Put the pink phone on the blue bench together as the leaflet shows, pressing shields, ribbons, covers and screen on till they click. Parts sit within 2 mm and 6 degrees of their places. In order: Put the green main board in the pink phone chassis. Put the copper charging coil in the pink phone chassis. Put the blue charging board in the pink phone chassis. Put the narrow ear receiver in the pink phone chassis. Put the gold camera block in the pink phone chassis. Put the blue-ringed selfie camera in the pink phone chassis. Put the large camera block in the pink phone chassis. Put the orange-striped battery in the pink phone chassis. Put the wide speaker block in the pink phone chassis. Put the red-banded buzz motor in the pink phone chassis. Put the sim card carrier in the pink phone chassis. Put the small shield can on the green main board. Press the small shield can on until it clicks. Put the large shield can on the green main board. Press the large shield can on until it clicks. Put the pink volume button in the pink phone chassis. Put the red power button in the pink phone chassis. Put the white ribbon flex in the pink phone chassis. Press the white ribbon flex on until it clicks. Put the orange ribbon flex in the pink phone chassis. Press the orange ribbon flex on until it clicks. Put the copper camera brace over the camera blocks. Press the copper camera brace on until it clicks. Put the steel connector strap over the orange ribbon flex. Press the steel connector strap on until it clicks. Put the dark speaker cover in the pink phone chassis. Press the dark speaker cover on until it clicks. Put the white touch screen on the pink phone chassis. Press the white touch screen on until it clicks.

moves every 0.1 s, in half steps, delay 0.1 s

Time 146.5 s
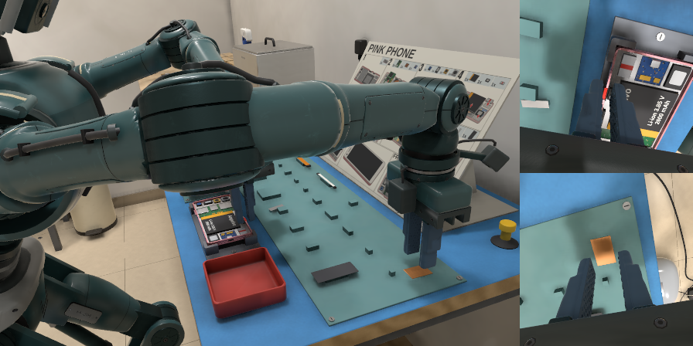C524 R548588370500600501526501404025e487523327 L485589406500600500405500469009e458519475

hold
hold
hold
L508496508500510500540
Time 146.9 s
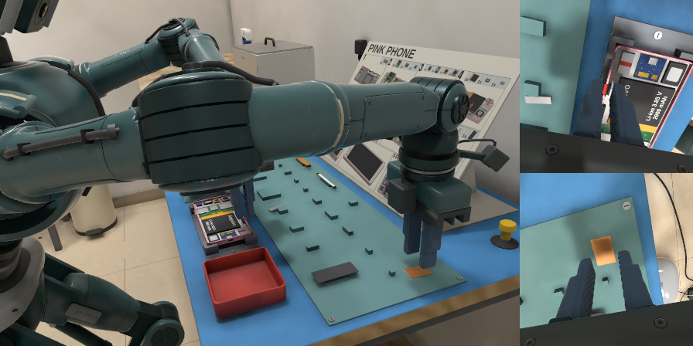C524 R548588370500600501526501404025e487523327 L485587406500600500405500469009e458518475

L516492518500522500540
L530486530500540500540
L542482542502554500540
L553484553502560502540
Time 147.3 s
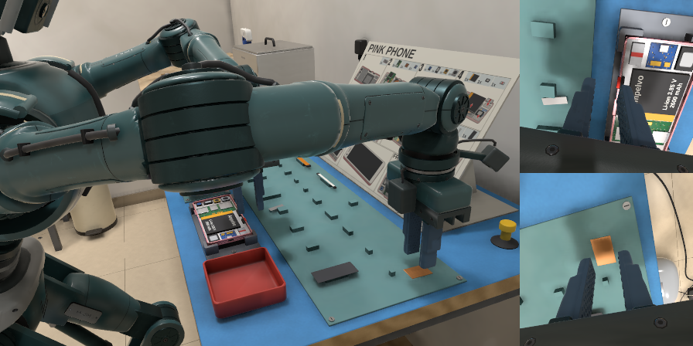C524 R548588370500600501526501404025e487523327 L489585409501600499401500486028e458519478

L559486561502562502540
L561490563500562500540
L563494563500562500536
L563500563502562500500
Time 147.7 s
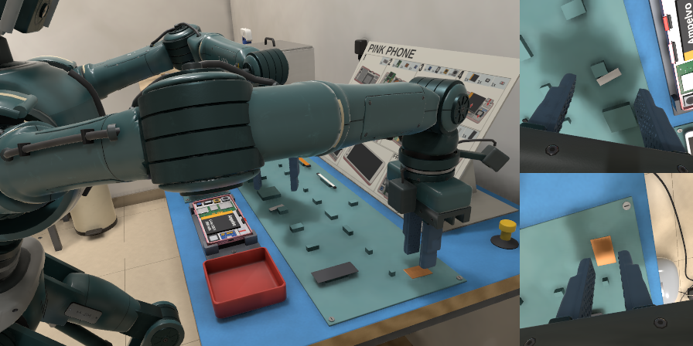C524 R548588370500600501526501404025e487523327 L502582422500600499405500532064e458522484

L563506563502564500500
L561512563500564500500
L561516563500562500500
L555520555502560500500
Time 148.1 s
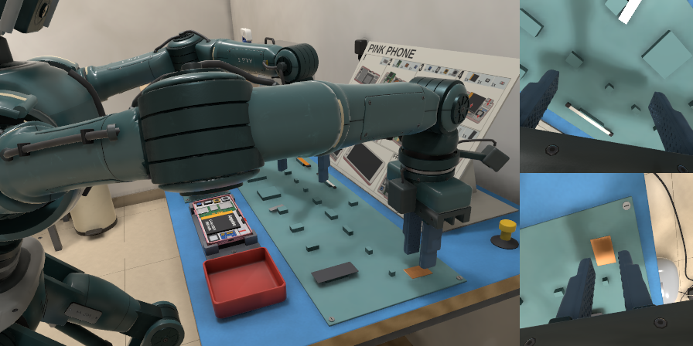C524 R548588370500600501526501404025e487523327 L515583436500600499431501572091e458527486

L544522544502556500500
L530518530502540500500
L516512518502524500500
L506504506500512500500
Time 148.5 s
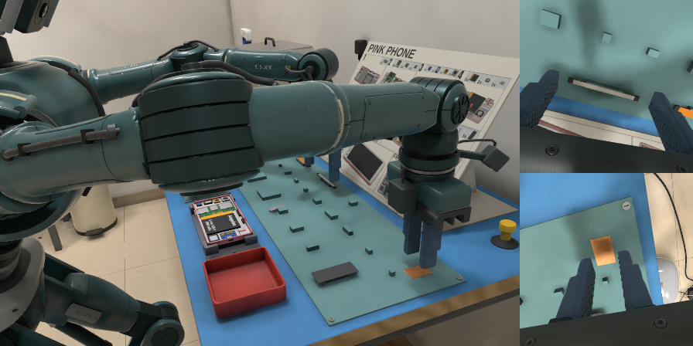C524 R548588370500600501526501404025e487523327 L525587446499600499464501593091e460532483

hold
hold
L500500500
L502502500
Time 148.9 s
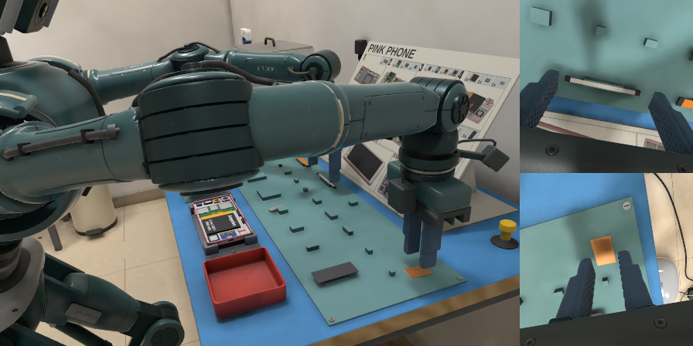C524 R548588370500600501526501404025e487523327 L526588447499600499469501595091e460532482

L502510500
L500520498
L500520498
L500516498
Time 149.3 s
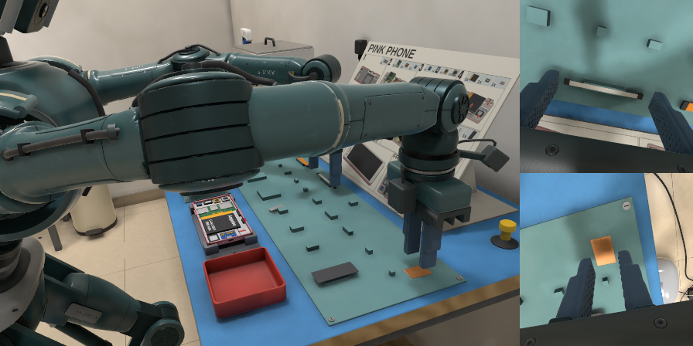C524 R548588370500600501526501404025e487523327 L526591446499600499468501595091e460533482

L500510498
L500508500
hold
hold
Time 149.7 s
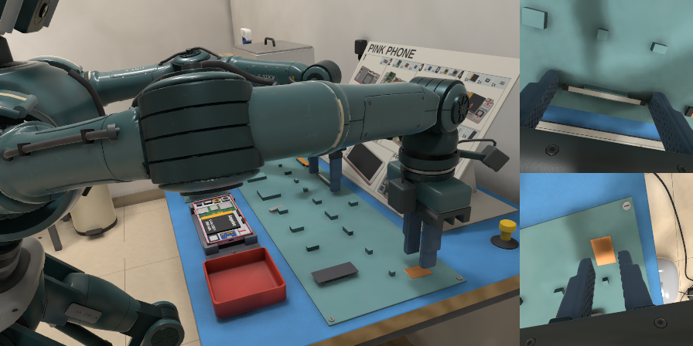C524 R548588370500600501526501404025e487523327 L526593446499600499468501595091e460535482

L500500500500500500496
hold
L500500500500500500496
hold
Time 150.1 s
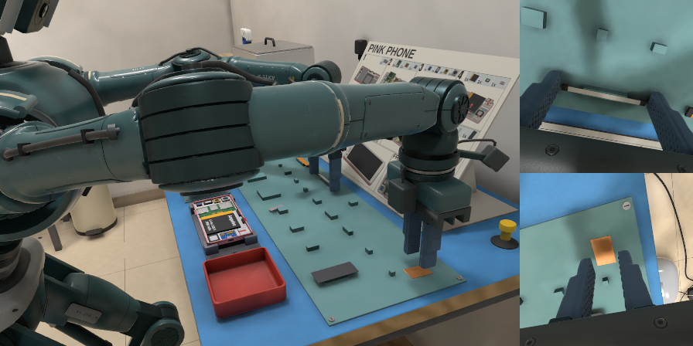C524 R548588370500600501526501404025e487523327 L526593446499600499468501595084e460535482

L500500500500500500496
hold
L502500500500500500496
hold
L500500500
hold
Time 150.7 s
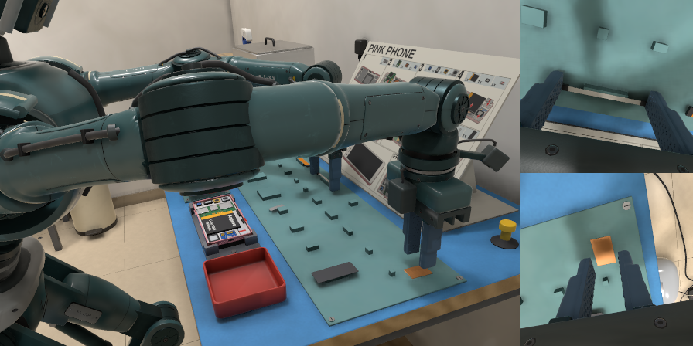C524 R548588370500600501526501404025e487523327 L527593446499600499468501595083e460535482

hold
L500490500
L500482500
L500476500
L496476498
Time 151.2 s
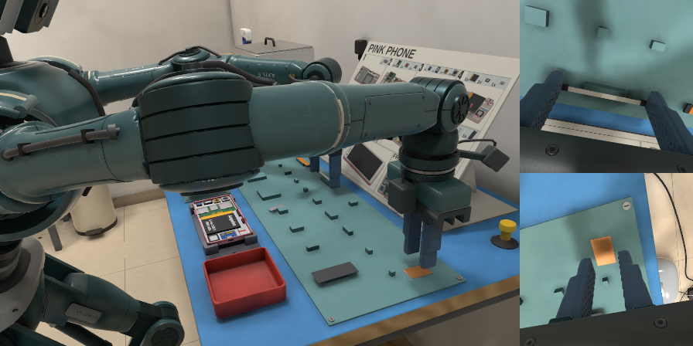C524 R548588370500600501526501404025e487523327 L527591446499600499468501595083e460534482

L484474488
L468472476
L448476461
L431482449
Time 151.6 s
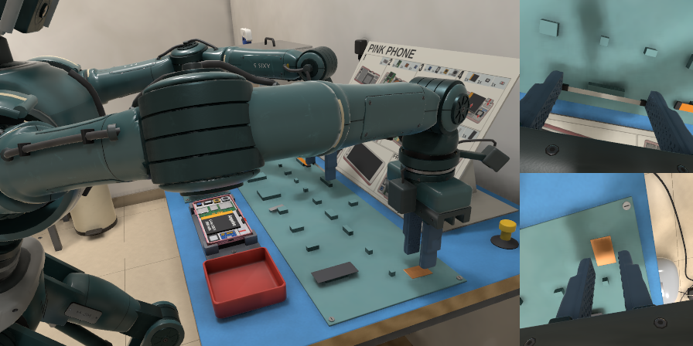C524 R548588370500600501526501404025e487523327 L523585444499600499468501595083e459530484

L423486443e490472520
L421490441
L421496443
L421500441
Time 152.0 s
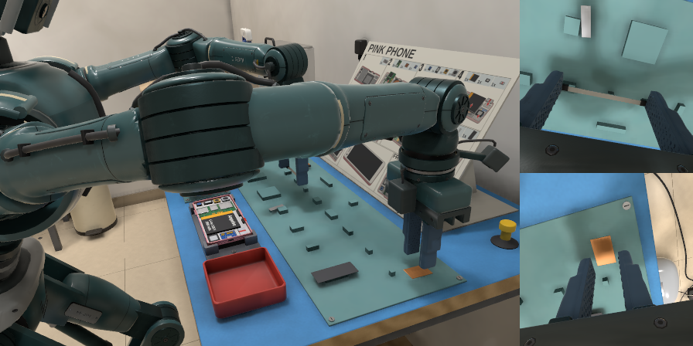C524 R548588370500600501526501404025e487523327 L505582430499600500469500595083e457524489

L423504441
L423506441
L423510443
L425514445
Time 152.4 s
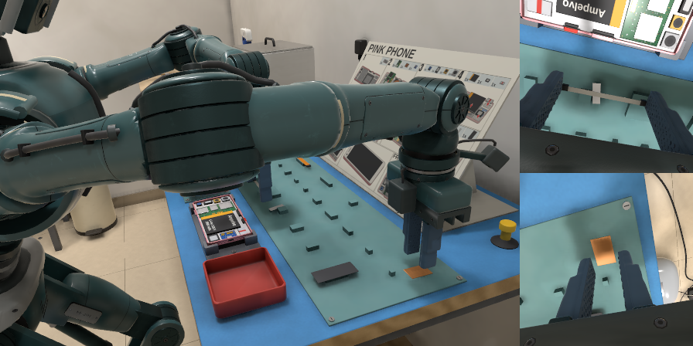C524 R548588370500600501526501404025e487523327 L489582419499600500468500595083e457522487

L431516449
L444516459
L462514472
L478510484
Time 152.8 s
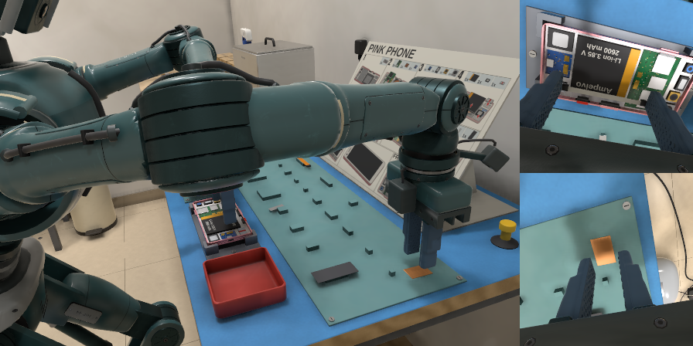C524 R548588370500600501526501404025e487523327 L474586409499600500468500595083e458522482

L490504492
hold
L500500500
hold
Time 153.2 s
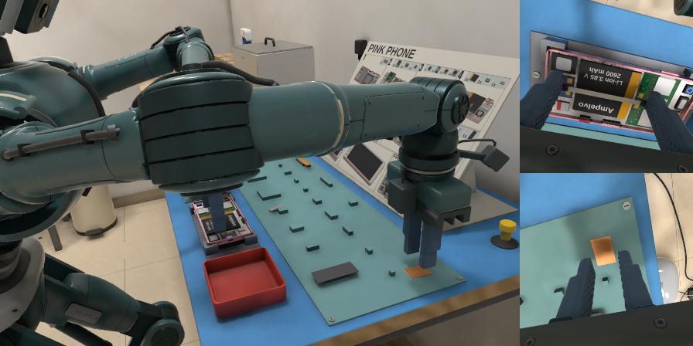C524 R548588370500600501526501404025e487523327 L471587406499600500468500595083e459523480

hold
L500506500
L500512502
L500514502502500498500e500496496
L502510500
L500506500
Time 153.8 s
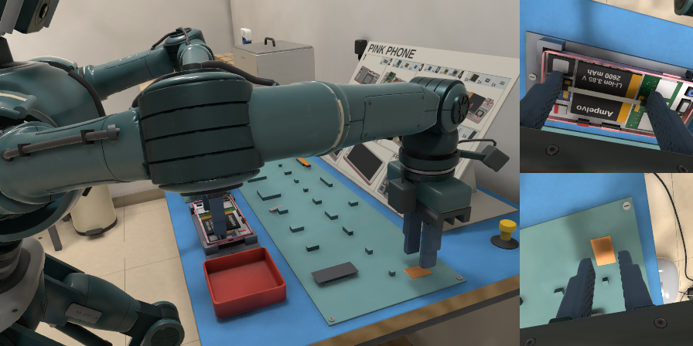C524 R548588370500600501526501404025e487523327 L471589407499600501468499595083e459523480

L500504500
hold
hold
hold
L500500500500500500510
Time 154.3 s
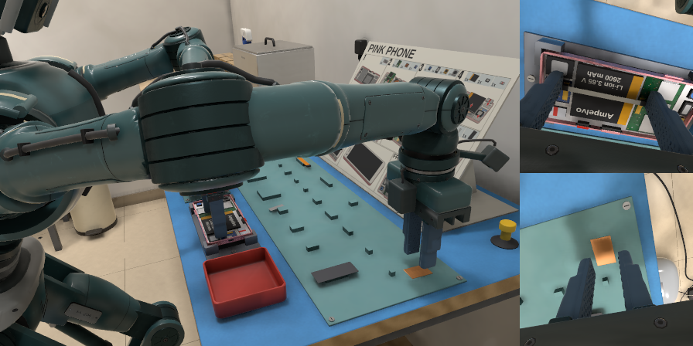C524 R548588370500600501526501404025e487523327 L471590407500600501468499595083e459523480

L500500500500500500505
hold
hold
L500498500
L500494500
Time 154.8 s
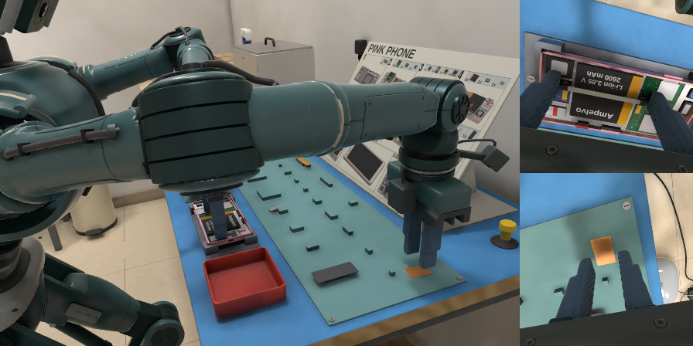C524 R548588370500600501526501404025e487523327 L471590407500600501468499595088e459523480

L500490500
L500486500
L500488500
hold
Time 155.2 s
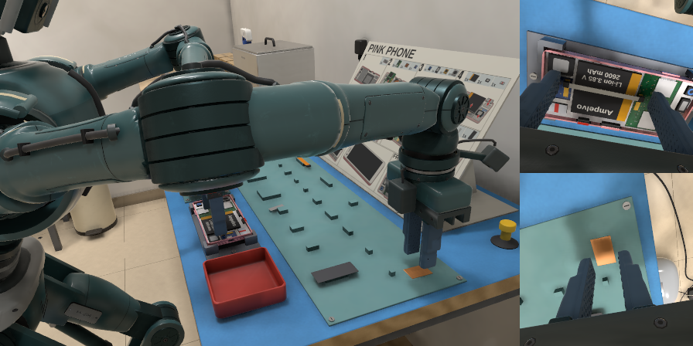C524 R548588370500600501526501404025e487523327 L471588407500600501468499595088e458522480

hold
hold
L500500500500500500480
hold
hold
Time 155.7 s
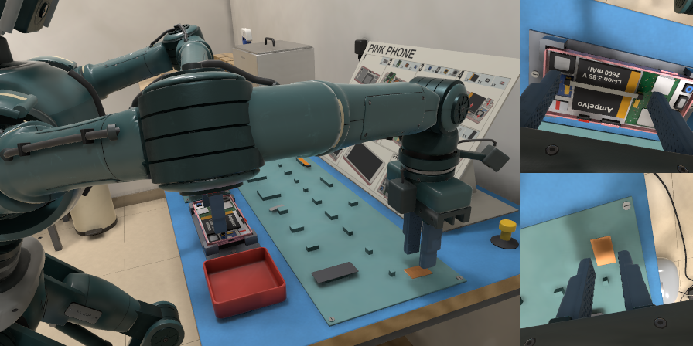C524 R548588370500600501526501404025e487523327 L471587407500600501468499595081e458521480

hold
hold
hold
L504502500
L510508498
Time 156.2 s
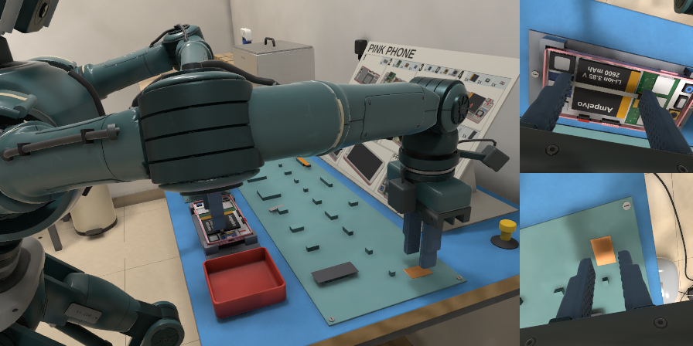C524 R548588370500600501526501404025e487523327 L471587407500600501468499595068e458521480

L510512498
L506512500
L502508500
L500504500
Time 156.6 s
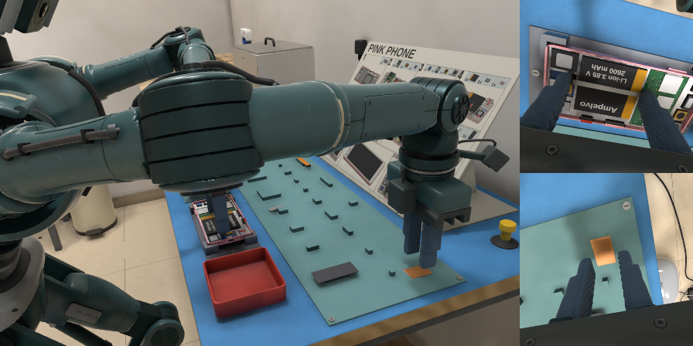C524 R548588370500600501526501404025e487523327 L473589406499600501468499595068e459523479

hold
hold
L500512500
L500518500
L500524500500500502500
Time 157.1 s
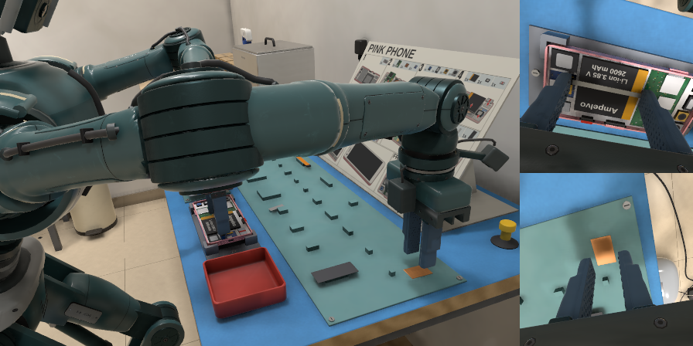C524 R548588370500600501526501404025e487523327 L473589406500600500468500595068e459523479

L500528500
hold
L500526500
L500516500
L500506500
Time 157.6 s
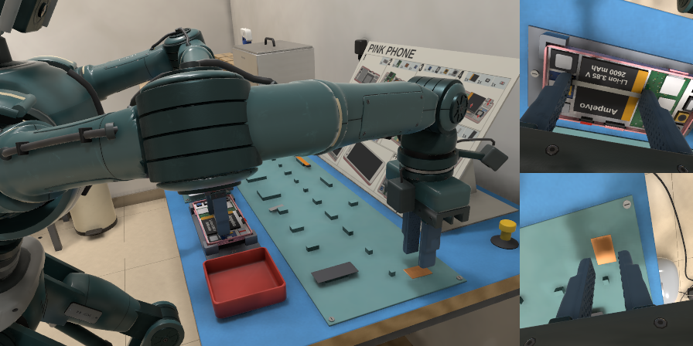C524 R548588370500600501526501404025e487523327 L473590406499600500468500595068e459523479

L500504500
hold
L500504500
hold
hold
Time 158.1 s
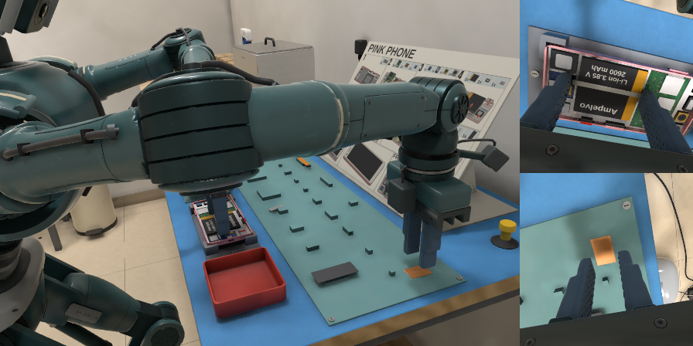C524 R548588370500600501526501404025e487523327 L473589406499600500468500595068e459523479

L500500500
L502494502500500500523
L506492510
L512490522
L522488540
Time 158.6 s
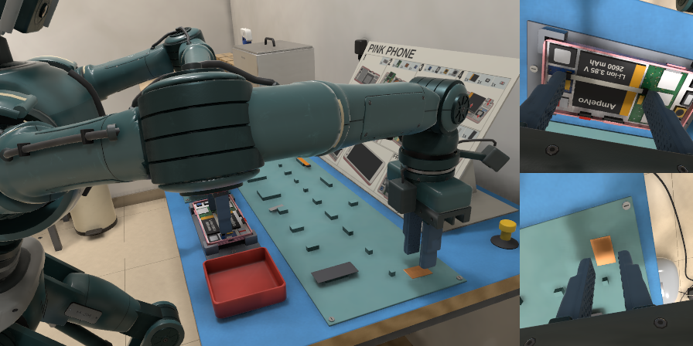C524 R548588370500600501526501404025e487523327 L474588408499600500468499595082e459523480

L535484556
L543484570
L547484578
L551488581
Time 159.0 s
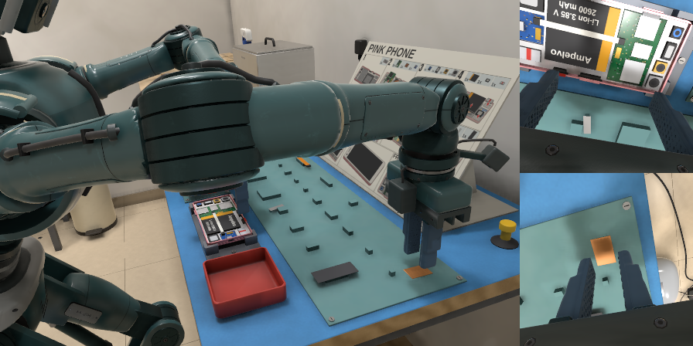C524 R548588370500600501526501404025e487523327 L482585421499600500468500595091e457522490

L551490581
L551494583
L551496583
L551500583
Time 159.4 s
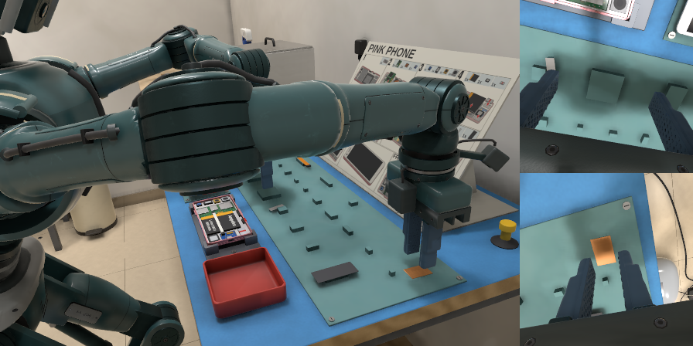C524 R548588370500600501526501404025e487523327 L494583439499600500469500595091e453523501

L549502583
L549504583
L551506581500500500500
L551510581
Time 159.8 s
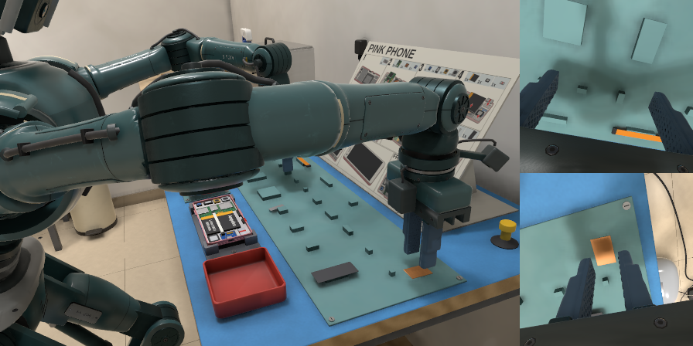C524 R548588370500600501526501404025e487523327 L505583457499600499469500595091e450526508

L549514581
L543516572
L537516560
L524512540
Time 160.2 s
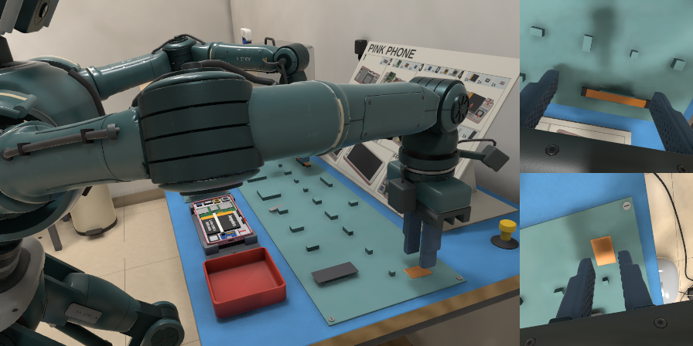C524 R548588370500600501526501404025e487523327 L515587474499600499469501595091e449529510

L514506522
L506504510
L502502502
hold
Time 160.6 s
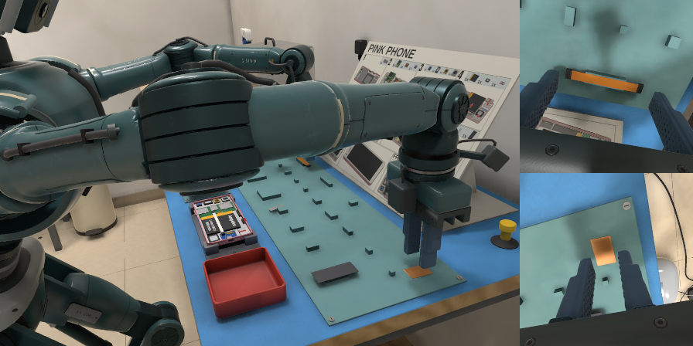C524 R548588370500600501526501404025e487523327 L518588478499600499469501595091e450531510

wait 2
L500510498
L500520498
L500522498498500500500
L502516498
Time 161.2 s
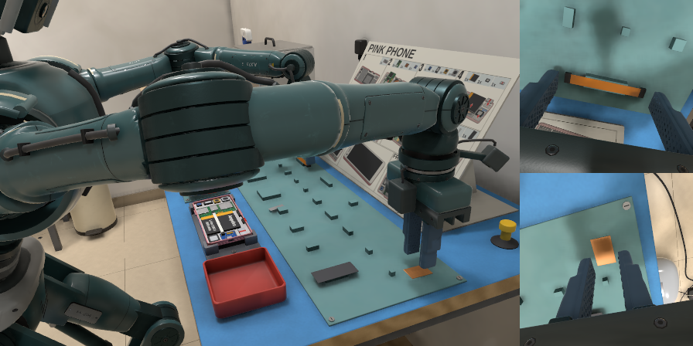C524 R548588370500600501526501404025e487523327 L518591478499600499469501595091e450532510

L502510500
L500508500
hold
hold
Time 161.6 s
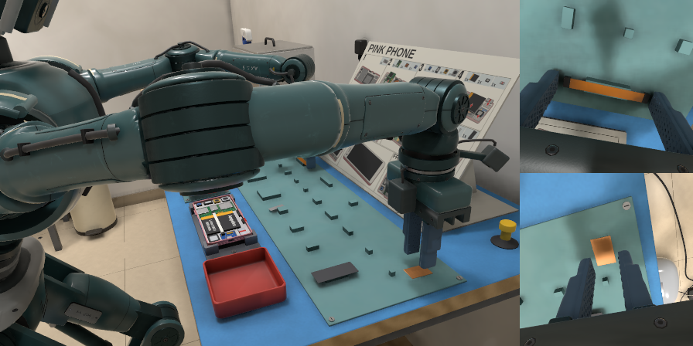C524 R548588370500600501526501404025e487523327 L518593478499600498468502595091e450533510

L500500500500500500496
hold
L500500500500500500496
hold
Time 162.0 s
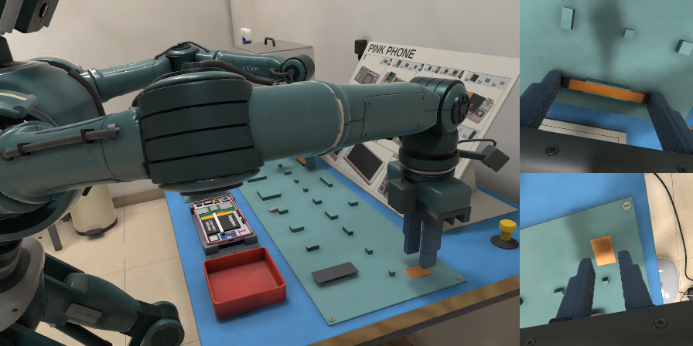C524 R548588370500600501526501404025e487523327 L518593478499600498468502595084e450533510

L500500500500500500496
hold
L500500500500500500496
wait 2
L500492500e500488498
L500482500
L500474500
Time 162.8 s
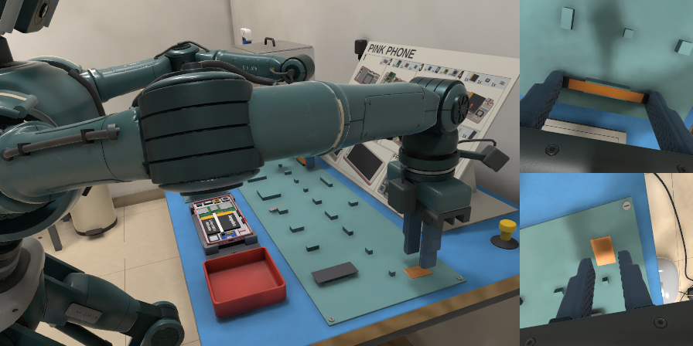C524 R548588370500600501526501404025e487523327 L518592478499600498468501595083e450533510

L498474498
L490474482
L480474462
L465476440
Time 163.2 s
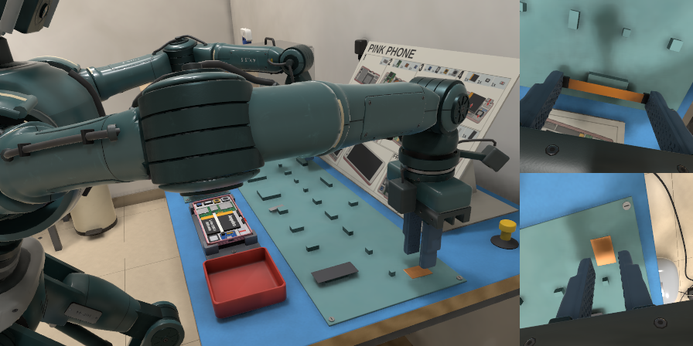C524 R548588370500600501526501404025e487523327 L517586475500600498468502595083e449528510

L453480422500500500500
L451486417
L449492415
L449494413
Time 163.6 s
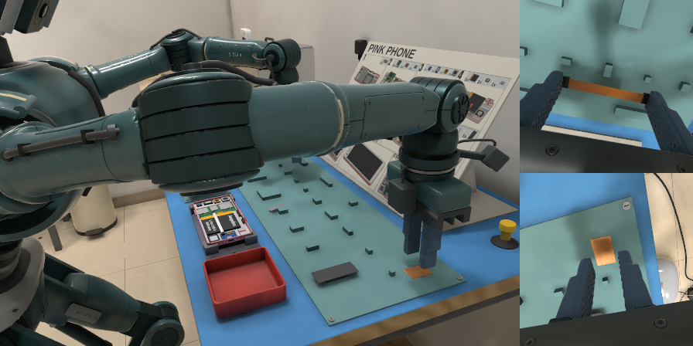C524 R548588370500600501526501404025e487523327 L508582461500600499469501595083e449526509

L451496415500500500500
L449500415
L447504413e516486460
L449506415
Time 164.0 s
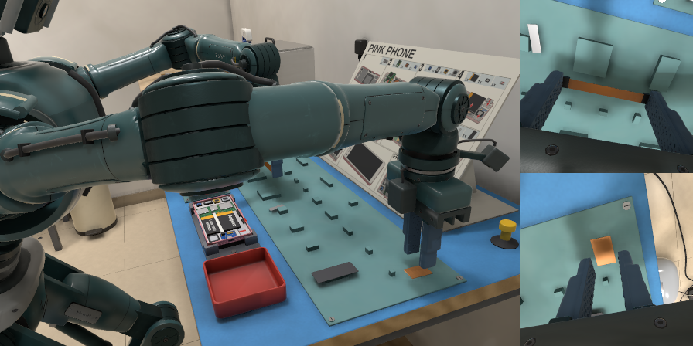C524 R548588370500600501526501404025e487523327 L495582439500600499468501595083e453522501

L449506415
L449510415
L451512417
L457514426500500502500
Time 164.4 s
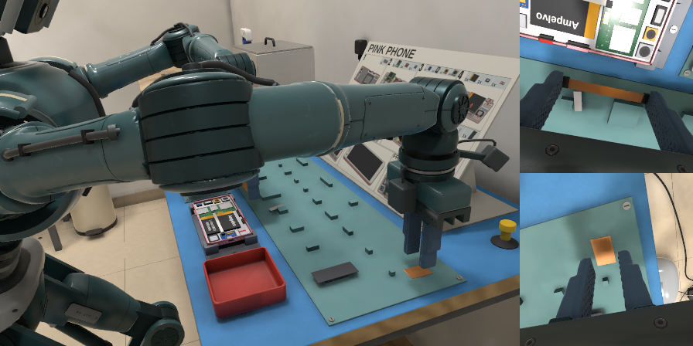C524 R548588370500600501526501404025e487523327 L485583423499600500468500595083e456522492

L463516436
L474514456500500500500
L486508476
L494504490
